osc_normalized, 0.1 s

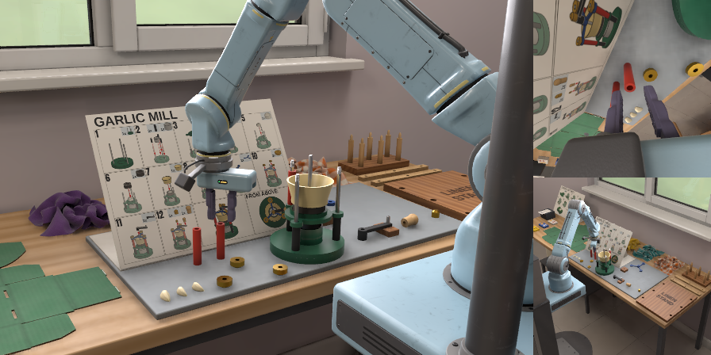R 534 222 864, 0 0 -100, -74 -67 0, 28. Base. Camera -412 693 1252, 81 -50 -29, -52 -85 1

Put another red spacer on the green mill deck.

[0.004, -0.004, -0.051, 0.000, 0.000, 0.000, 0.22, 0.000, 0.000, 0.000]
